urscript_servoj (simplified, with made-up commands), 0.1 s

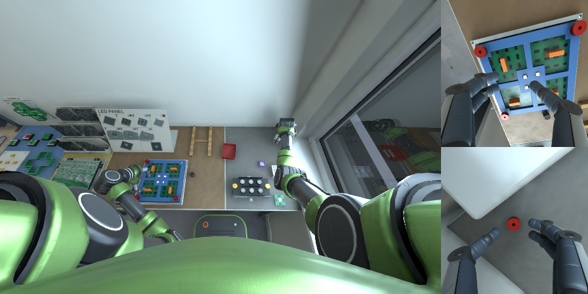R joints 15 27 58 -13 -47 -159, 664 -394 898, 0 0 -100, -86 51 0, 45, tips 0 -31 145, 12 31 146, -12 31 147. L joints 49 -15 122 36 -89 118, 332 409 976, 0 0 -100, 95 -31 0, 50, tips 0 34 146, 12 -33 146, -12 -33 146. Torso joints 767. Base. Head 0 60. Camera 100 0 1756, 50 0 -87, 0 -100 0
right: servoj([0.2590, 0.4638, 1.0188, -0.2337, -0.8182, -2.7679])
right: rq_move(163)
right: set_thumb([0.000, -0.031, 0.145])
right: set_index([0.012, 0.031, 0.146])
right: set_middle([-0.012, 0.031, 0.147])
left: servoj([0.8564, -0.2628, 2.1280, 0.6360, -1.5517, 2.0545])
left: rq_move(153)
left: set_thumb([0.000, 0.034, 0.146])
left: set_index([0.012, -0.033, 0.146])
left: set_middle([-0.012, -0.033, 0.146])
set_torso([0.767])
set_base([0.000, 0.000, 0.0000])
set_head([0.0002, 1.0489])

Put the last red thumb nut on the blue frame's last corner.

right: servoj([0.2594, 0.4696, 0.9949, -0.2372, -0.8006, -2.7626])
right: set_index([0.012, 0.030, 0.146])
right: set_middle([-0.012, 0.030, 0.147])
left: rq_move(154)
left: set_middle([-0.012, -0.034, 0.146])
set_base([0.000, 0.000, 0.0001])
set_head([-0.0012, 1.0487])
